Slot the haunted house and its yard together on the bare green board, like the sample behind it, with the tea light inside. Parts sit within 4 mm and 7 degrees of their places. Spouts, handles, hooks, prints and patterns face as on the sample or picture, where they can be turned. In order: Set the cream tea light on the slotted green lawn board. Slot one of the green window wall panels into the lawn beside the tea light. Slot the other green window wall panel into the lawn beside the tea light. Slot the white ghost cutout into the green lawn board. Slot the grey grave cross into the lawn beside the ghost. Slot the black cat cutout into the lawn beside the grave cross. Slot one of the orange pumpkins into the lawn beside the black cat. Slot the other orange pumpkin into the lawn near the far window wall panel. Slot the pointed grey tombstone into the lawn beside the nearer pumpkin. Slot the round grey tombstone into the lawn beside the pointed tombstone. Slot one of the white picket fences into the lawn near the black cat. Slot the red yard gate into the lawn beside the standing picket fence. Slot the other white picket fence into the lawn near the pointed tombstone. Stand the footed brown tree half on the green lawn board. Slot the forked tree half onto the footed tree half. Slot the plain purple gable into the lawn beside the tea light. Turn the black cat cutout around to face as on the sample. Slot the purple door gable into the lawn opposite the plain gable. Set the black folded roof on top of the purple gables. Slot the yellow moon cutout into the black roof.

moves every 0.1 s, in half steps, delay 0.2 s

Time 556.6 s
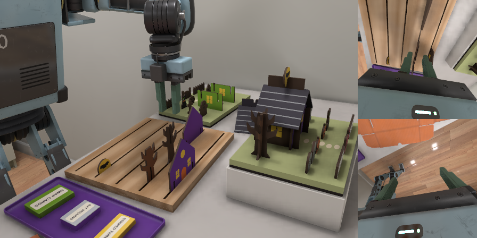C523 R336547336500600500432500426110e268493373 L487573426500600501587500450027e492516503

hold
hold
L500500500
L500504500
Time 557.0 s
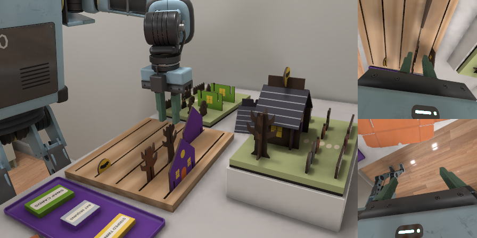C523 R336547337500600500432500426110e268493373 L487578425500600500587500450027e492518502

L500520498500498500500
L500536498
L500542498
L500538500
L500522500
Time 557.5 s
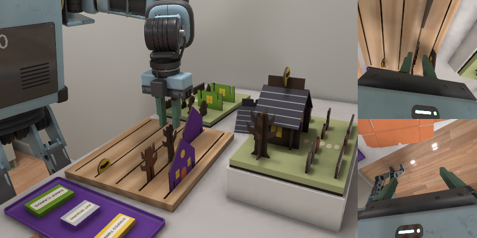C523 R336547337500600500432500426110e268493373 L487582425500600500587500451027e491520502

hold
hold
L500500500500500500473
hold
